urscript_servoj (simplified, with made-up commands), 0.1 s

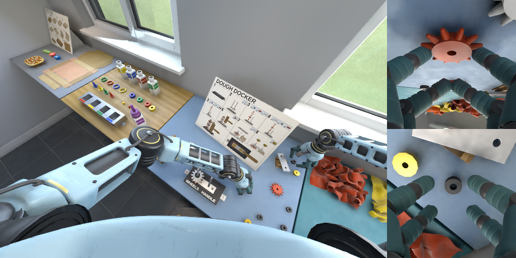R joints 70 71 -109 73 -86 51 163, 419 -513 44, 0 -2 -100, 95 33 0, 32, tips 18 -25 131, 19 24 131, -19 25 131, -19 -24 131. L joints 59 -12 -116 69 -110 29 84, 286 -240 30, -7 -57 -82, 99 -12 0, 39, tips 18 28 131, 19 -28 131, -19 -7 125, -19 7 125. Torso joints 814. Base. Camera 125 1 702, 56 4 -83, 6 -100 0
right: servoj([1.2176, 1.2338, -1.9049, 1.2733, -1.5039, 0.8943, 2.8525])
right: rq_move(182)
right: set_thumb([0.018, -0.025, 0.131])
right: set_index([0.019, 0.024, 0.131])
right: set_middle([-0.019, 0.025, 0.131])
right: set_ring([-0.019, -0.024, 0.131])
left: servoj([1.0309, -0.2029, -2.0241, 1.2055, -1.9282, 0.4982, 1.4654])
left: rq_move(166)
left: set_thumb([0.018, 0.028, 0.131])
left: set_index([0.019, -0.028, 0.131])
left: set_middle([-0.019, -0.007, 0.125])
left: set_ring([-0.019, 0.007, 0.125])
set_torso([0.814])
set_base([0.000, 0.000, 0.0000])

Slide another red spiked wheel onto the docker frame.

right: servoj([1.2184, 1.2345, -1.9052, 1.2755, -1.5058, 0.8946, 2.8550])
right: rq_move(183)
right: set_thumb([0.018, -0.024, 0.131])
left: servoj([1.1262, -0.1098, -1.9849, 1.3867, -1.9551, 0.5522, 1.5374])
left: rq_move(200)
left: set_thumb([0.018, 0.020, 0.129])
left: set_index([0.019, -0.015, 0.128])
left: set_middle([-0.019, -0.016, 0.129])
left: set_ring([-0.019, 0.016, 0.129])
set_base([0.000, 0.000, -0.0001])
